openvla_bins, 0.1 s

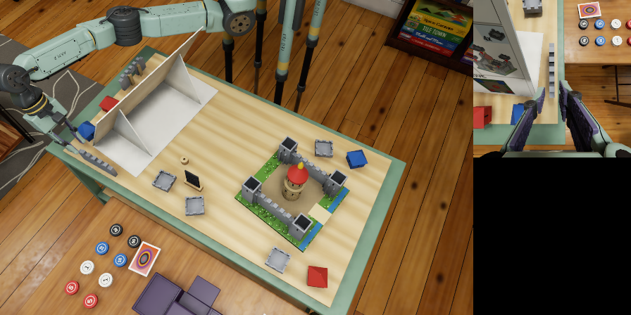R -473 -42 1018, 30 60 74, -51 76 -41, 25. Base. Camera 985, 0 -48 -88

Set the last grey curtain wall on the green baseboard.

128 129 129 128 128 128 54 128 128 128
